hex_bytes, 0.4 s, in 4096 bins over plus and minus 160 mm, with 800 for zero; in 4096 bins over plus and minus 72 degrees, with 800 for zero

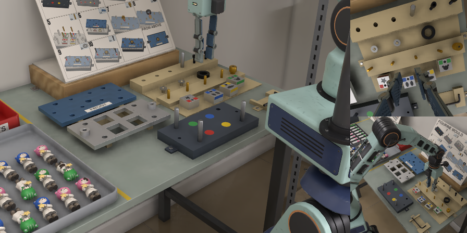R 95 506 1316, 0 100 -1, 73 0 68, 32. Base. Camera 1436, 1 48 88, 100 -2 0

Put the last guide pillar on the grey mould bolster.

C5298580B800800800C52800800800
